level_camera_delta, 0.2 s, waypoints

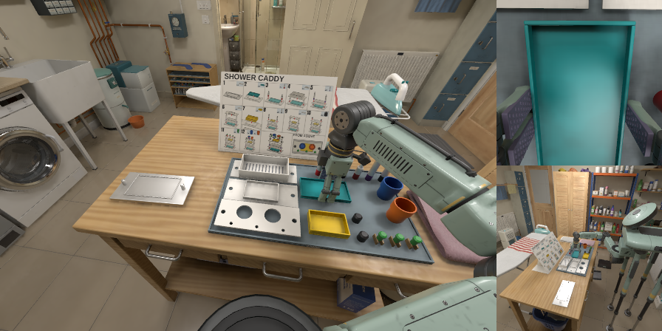R 243 466 407, 0 100 0, 14 0 99, 79. Base. Head 8 42. Camera 493, 0 68 74, 100 0 0

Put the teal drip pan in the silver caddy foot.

R500498500500500500490 B500500500 E500500
